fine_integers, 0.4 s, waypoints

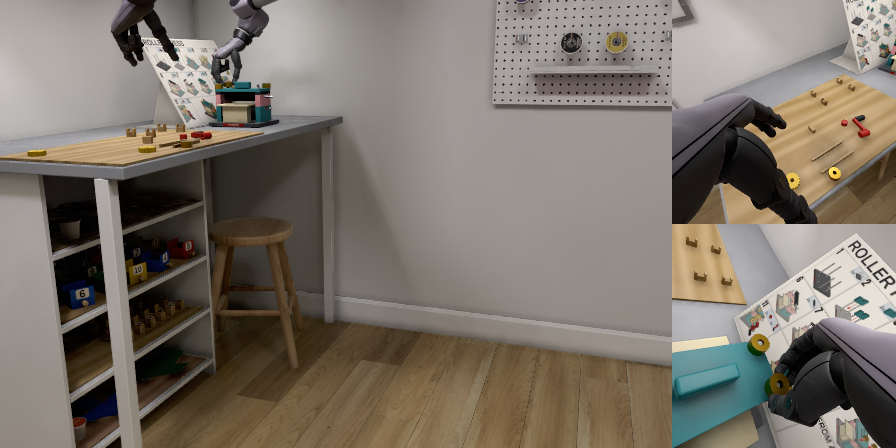R 389 -503 935, -2 -1 -100, 75 66 -2, 19, tips 14 29 124, 22 66 125, 5 61 125, -11 40 60, -27 38 54. L 160 199 1010, -12 -41 -90, -98 22 3, 96, tips 15 10 124, 26 -104 125, 5 -104 126, -11 -40 66, -27 -38 59. Base. Camera -689 1386 998, 34 -91 -24, -94 -35 -1
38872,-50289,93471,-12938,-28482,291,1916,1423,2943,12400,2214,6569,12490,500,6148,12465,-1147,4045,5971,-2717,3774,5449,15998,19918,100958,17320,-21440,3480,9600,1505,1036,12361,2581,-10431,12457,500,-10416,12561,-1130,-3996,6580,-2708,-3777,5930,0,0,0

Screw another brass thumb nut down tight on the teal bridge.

38817,-50021,93425,-22221,-22149,69,348,1681,4196,11999,2167,5948,12306,500,5616,12221,-1152,4182,5668,-2721,3887,5185,15997,19990,100971,17347,-21420,3502,9600,1515,1109,12334,2594,-10463,12536,500,-10348,12574,-1154,-4032,6533,-2735,-3771,5939,-13,7,0
